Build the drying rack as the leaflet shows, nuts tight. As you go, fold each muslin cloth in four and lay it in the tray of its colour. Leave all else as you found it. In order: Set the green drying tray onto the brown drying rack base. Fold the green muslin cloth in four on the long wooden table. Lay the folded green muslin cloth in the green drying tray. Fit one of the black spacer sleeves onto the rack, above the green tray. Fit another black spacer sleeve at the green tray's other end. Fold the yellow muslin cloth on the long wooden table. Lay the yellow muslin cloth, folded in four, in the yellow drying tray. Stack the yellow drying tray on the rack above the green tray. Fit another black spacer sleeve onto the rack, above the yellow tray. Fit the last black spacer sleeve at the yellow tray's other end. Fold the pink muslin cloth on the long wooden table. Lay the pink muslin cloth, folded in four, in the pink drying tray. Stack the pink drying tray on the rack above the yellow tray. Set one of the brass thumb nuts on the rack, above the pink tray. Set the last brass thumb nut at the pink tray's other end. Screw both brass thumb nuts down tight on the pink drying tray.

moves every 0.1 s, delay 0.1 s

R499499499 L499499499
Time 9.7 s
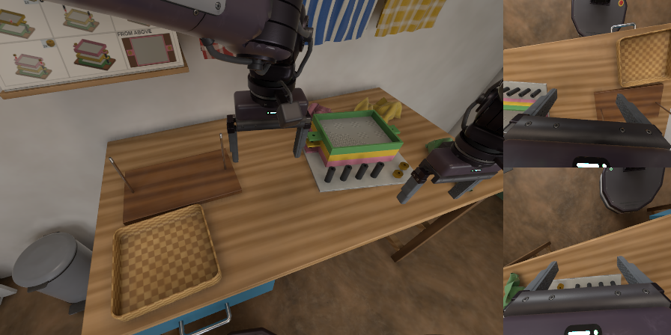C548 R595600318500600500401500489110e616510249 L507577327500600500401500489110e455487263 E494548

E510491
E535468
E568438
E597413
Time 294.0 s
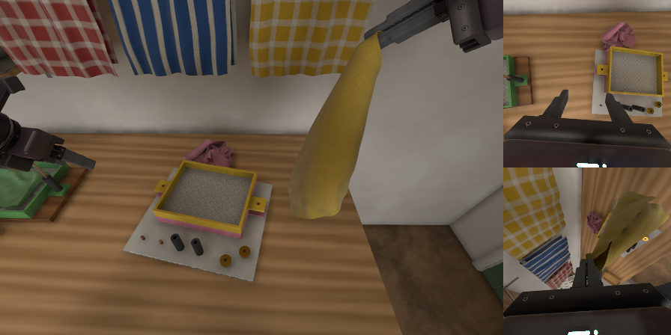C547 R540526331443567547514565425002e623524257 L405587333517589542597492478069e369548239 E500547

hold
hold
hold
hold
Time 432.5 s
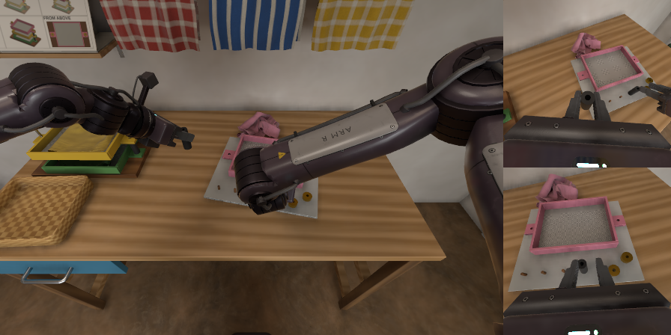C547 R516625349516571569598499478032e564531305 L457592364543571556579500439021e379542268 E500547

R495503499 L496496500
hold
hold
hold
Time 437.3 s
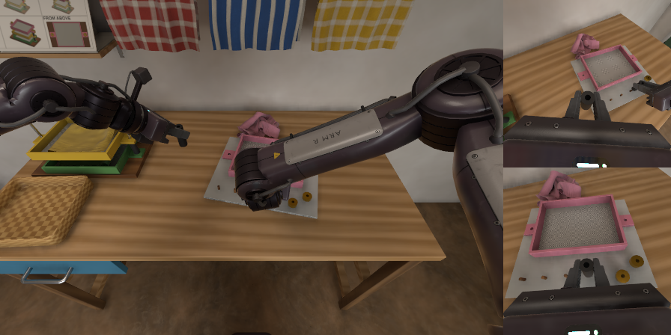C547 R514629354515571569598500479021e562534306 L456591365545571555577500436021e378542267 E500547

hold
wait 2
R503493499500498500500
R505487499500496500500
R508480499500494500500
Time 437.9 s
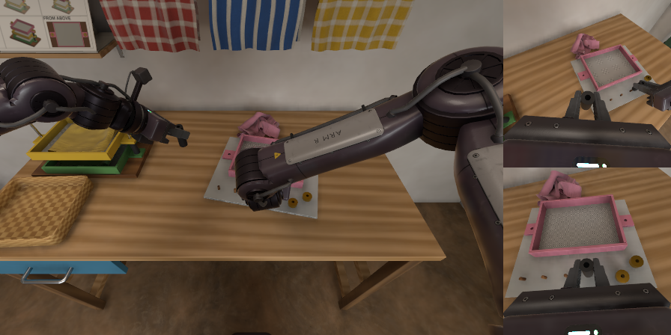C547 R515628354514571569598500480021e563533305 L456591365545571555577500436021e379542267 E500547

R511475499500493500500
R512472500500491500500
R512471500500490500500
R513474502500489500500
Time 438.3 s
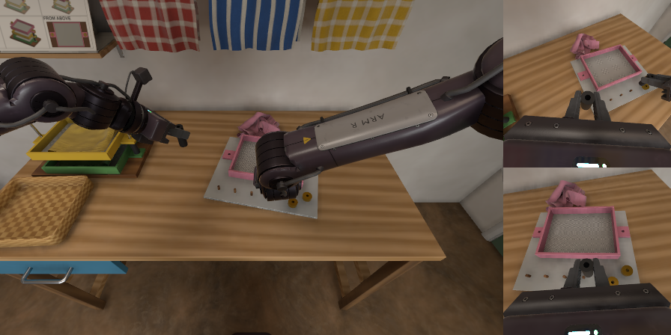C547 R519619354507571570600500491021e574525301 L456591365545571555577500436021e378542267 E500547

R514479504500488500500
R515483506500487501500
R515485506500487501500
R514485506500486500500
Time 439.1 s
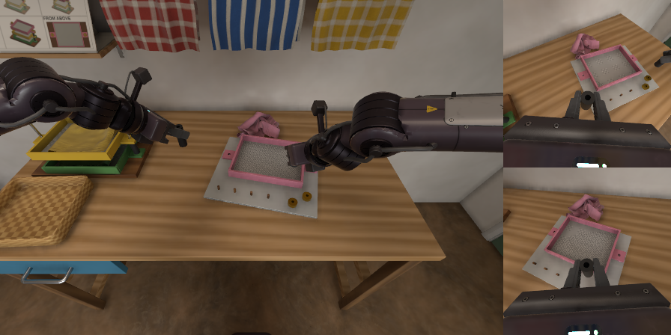C547 R529604359481571568596500527021e608525281 L455591365545571555577500436021e378542267 E500547

R515485505500487500500e519513482
R515485506500487500500
R514485506500486500500
R513487505500487500500
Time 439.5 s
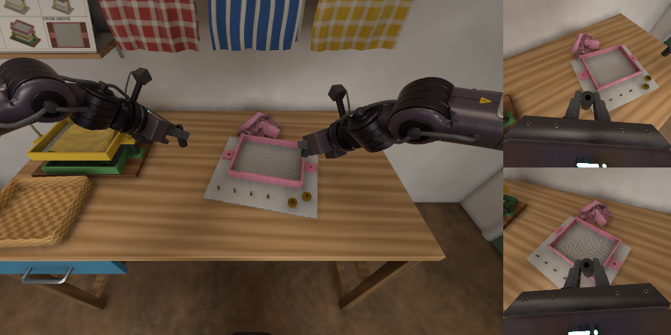C547 R536597363466571562588500548021e617530273 L455591365545571555577500436021e378543267 E500547

R512488504500489500500
R509490503500491500500
R506492502501494500500
R504496501501497500500
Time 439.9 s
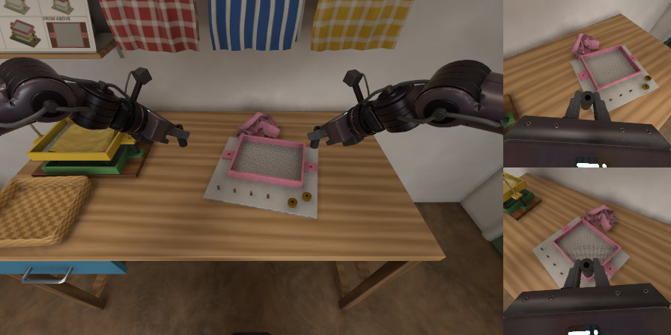C547 R541592365455571555578500563021e620531269 L455591365545571555577500436021e378542267 E500547

hold
hold
hold
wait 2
R499500498
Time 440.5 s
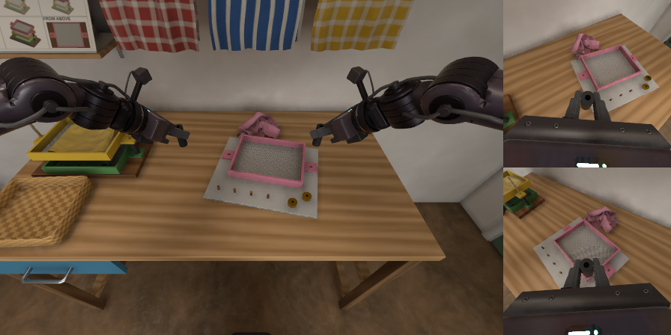C547 R542591366454570554576500565021e620532268 L455591365545571555577500436021e378542267 E500547

hold
hold
hold
B500502500
B501506500
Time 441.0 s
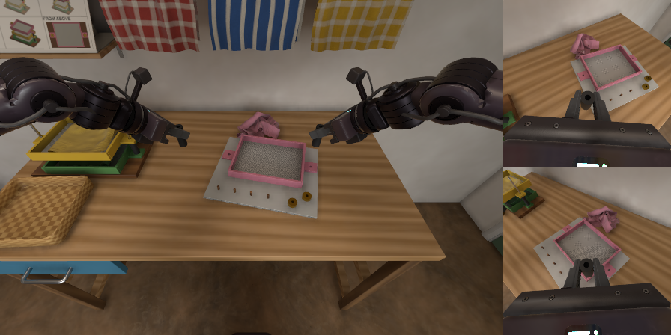C547 R542591365454570554576500565021e620532268 L455591365545571555577500436021e378542267 E500547

B503513500
L498500499 B504520500
B505527500
B506533500
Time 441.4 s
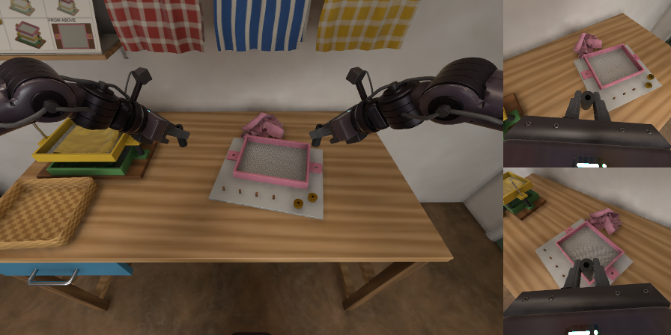C547 R542591365454570554576500565021e620532268 L455591365545571555577500436021e378543267 E500547

B508539500
B509545500
B509550500
B510554500
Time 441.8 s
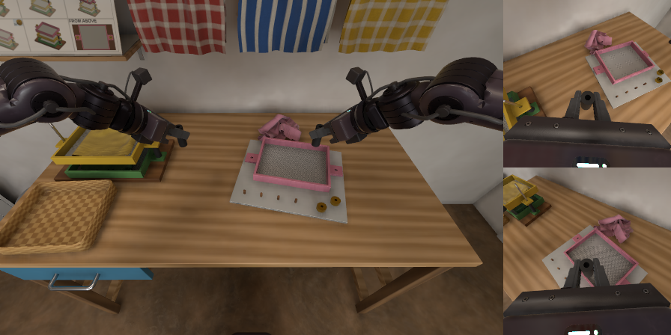C547 R542591365454570554576500565021e622532268 L455591365545571555577500436021e380543267 E500547

B511557501
R499499499 B512560501
B512564500
B512566500
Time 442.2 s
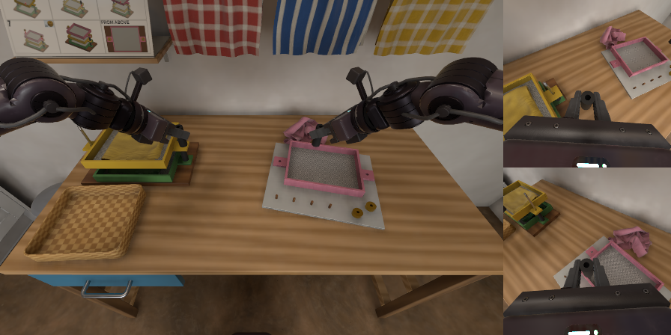C547 R542591366454570554576500565021e623532267 L455591365545571555577500436021e381543267 E500547

B513567500
B513567500
B513566500
B512566501
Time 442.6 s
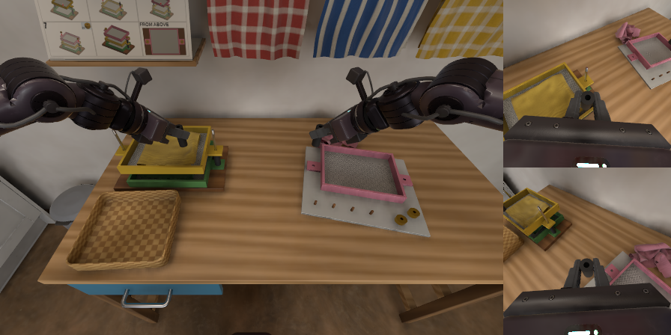C547 R542591365454570554576500565021e620532268 L455591365545571555577500436021e378543267 E500547

B512565501
B512562500
B512559500
B511555500
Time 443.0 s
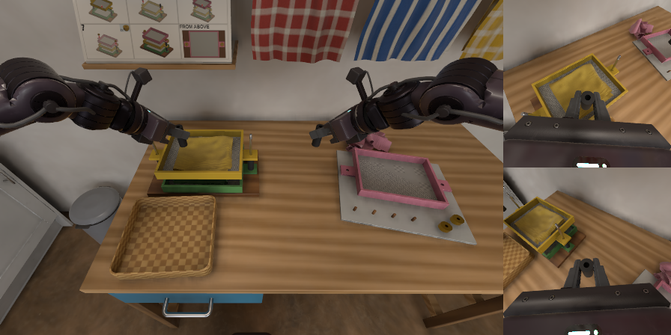C547 R542591365454570554576500565021e620532268 L455591365545571555577500436021e378543267 E500547

B510551500
B509546500
B508541500
B506535500
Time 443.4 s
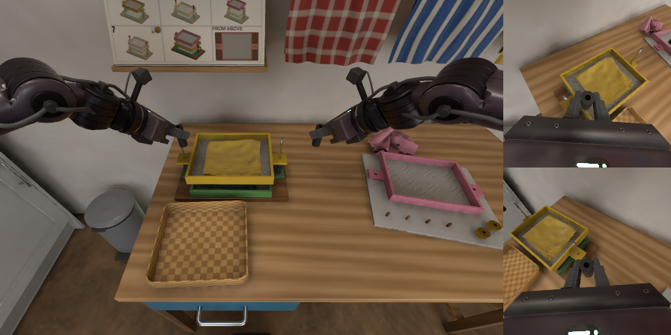C547 R542591365454570554576500565021e621532268 L456591365545571555577500436021e379542267 E500547

B505530500
B504523500
B503516500
B502510500
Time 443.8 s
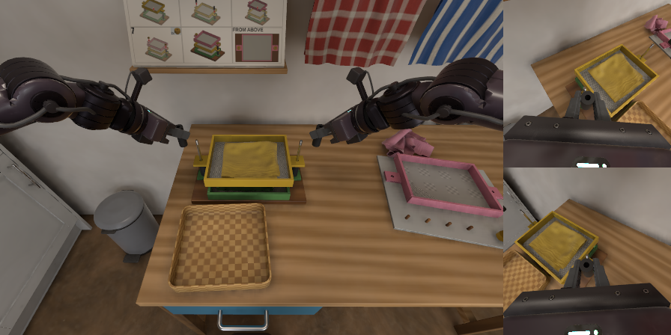C547 R542591365454570554576500565021e621532268 L456591365545570555577500436021e379542267 E500547

hold
hold
hold
hold
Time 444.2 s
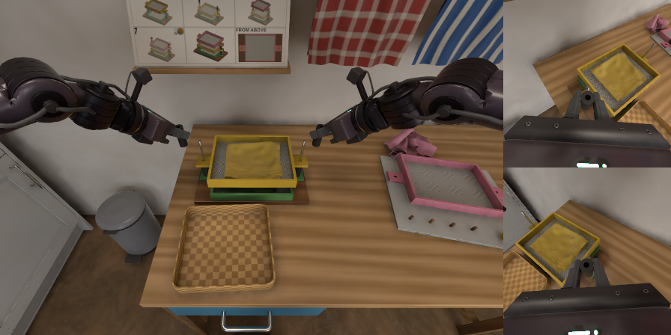C547 R542591365454570554576500565021e620532268 L456591365545571555577500436021e378542267 E500547

hold
hold
hold
hold
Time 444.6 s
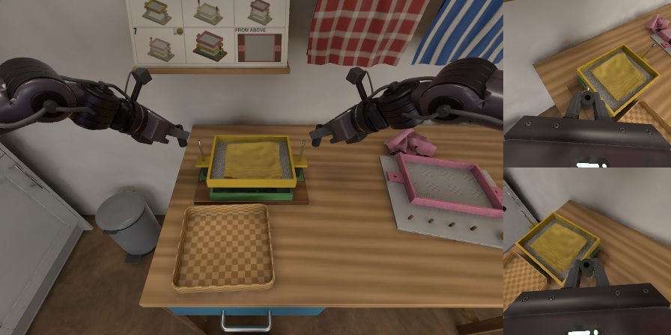C547 R542591365454570554576500565021e620532268 L455591365545571555577500436021e378543267 E500547

R499499500 L502499500
R498499502 L503499502
R497500504 L504500504
R497500505 L506500505
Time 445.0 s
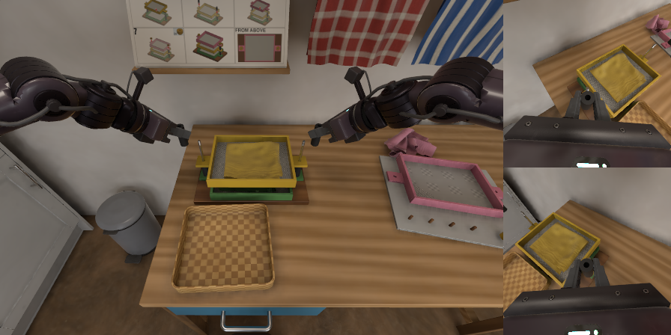C547 R541591366454570554576500565021e619531269 L456591366545571555577500436021e378542268 E500547

R496500506 L507500506
R495500506 L508500507
R494500506 L507500507
R494500506 L507500507
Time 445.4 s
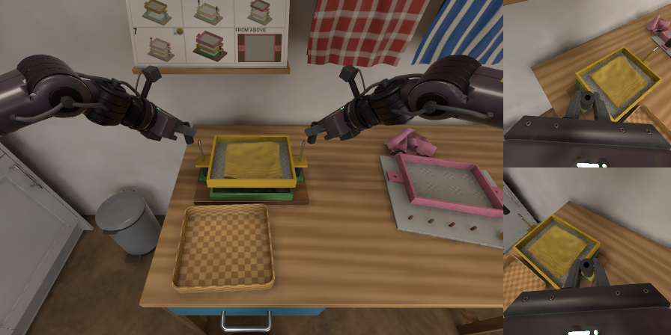C547 R540592369454570554576500565021e617531272 L459592369545571554577500436021e381542272 E500547

R495500506 L507500507
R496500506 L507500506
R496502505 L506502505
R497504504 L505504504
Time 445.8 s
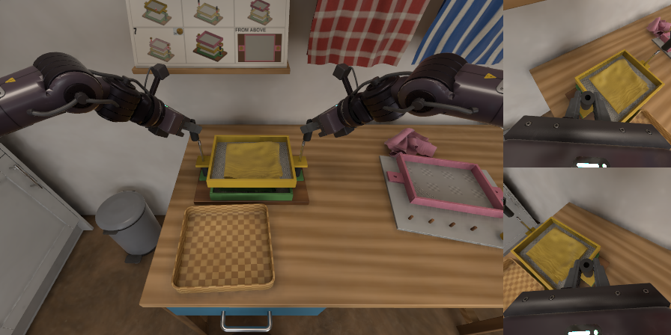C547 R537592373454570554576500565021e615530275 L462592372545571555577500436021e383541275 E500547

R498504502 L503504503
R498503501 L502503501
hold
L501499499
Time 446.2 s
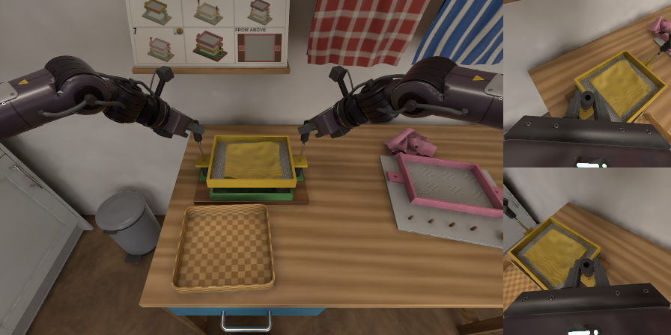C547 R536594374454570554576500565021e614531277 L464594374545571555577500437021e385542277 E500547

hold
L500499499
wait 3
L499499498
hold
hold
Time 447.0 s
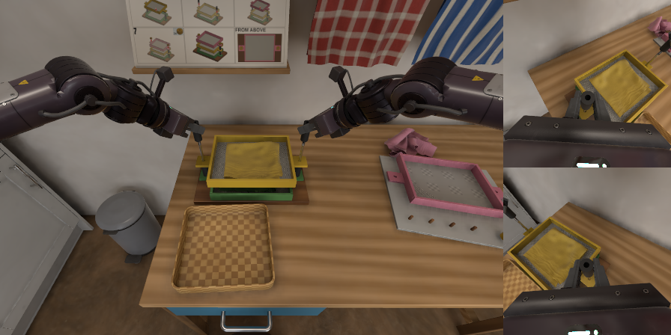C547 R536594374454570554576500565021e614531277 L463594374545571555577500436021e385542277 E500547

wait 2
R501500499 L501500499
R501501499 L501501499
R501502499 L501502499
R500502499 L500502499
R500502498 L500502499
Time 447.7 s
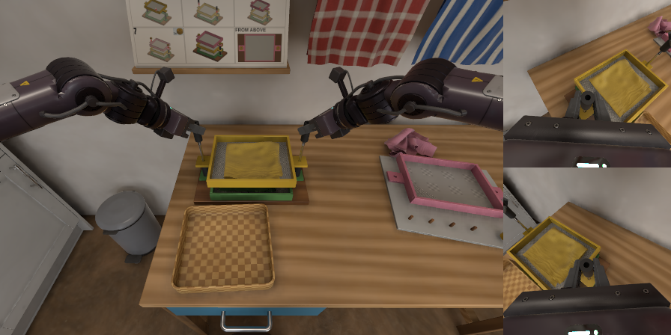C547 R536595374454570554576500565021e614531277 L464595374545571555577500436021e385542278 E500547

R500502498 L500502499
R500502499 L500503499
R500502499 L500503498
R500502499 L500502498
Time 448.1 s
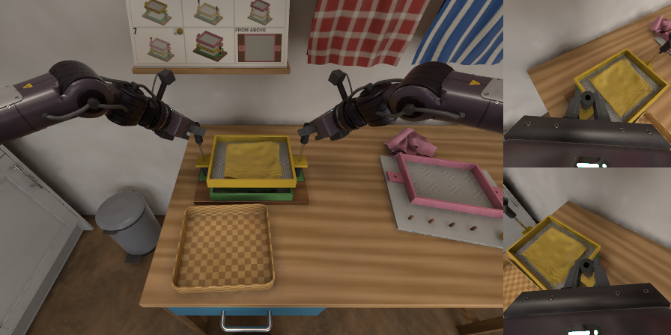C547 R536596374454570554576500565021e614531277 L464596374545571555577500436021e385543278 E500547

R500501499
R500500499 L500500499
hold
hold
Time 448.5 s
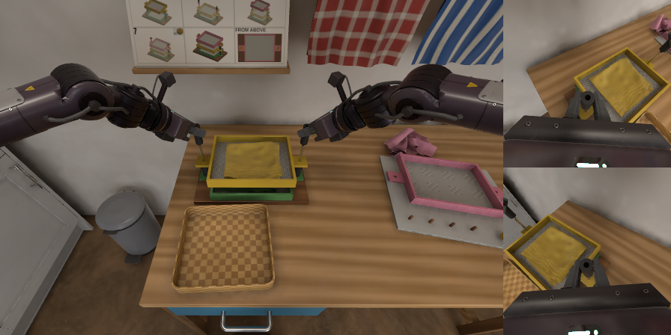C547 R536597374454570554576500565021e614532277 L464597374545571555577500436021e385543278 E500547

hold
L500500499
R500500499
L500500499
R500501499 L500500499
L500501499
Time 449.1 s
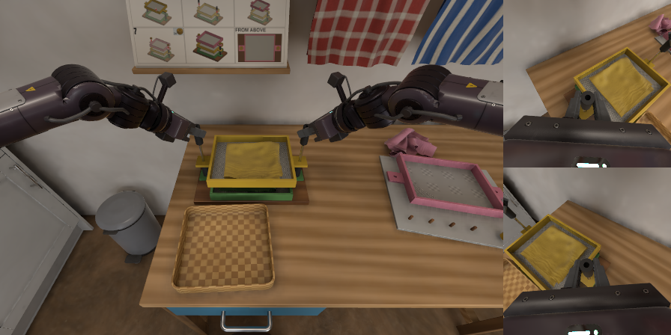C547 R536597374454570554576500565021e614532277 L464597374545571555577500436021e385543278 E500547

R501501499
L500500498
L500500498
R500500499
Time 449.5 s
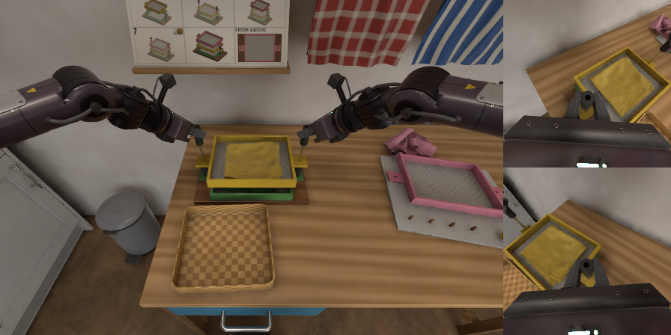C547 R536598374454570554576500565021e614532278 L464598374545571555577500436021e385543278 E500547

hold
hold
hold
L500500499
R500500499
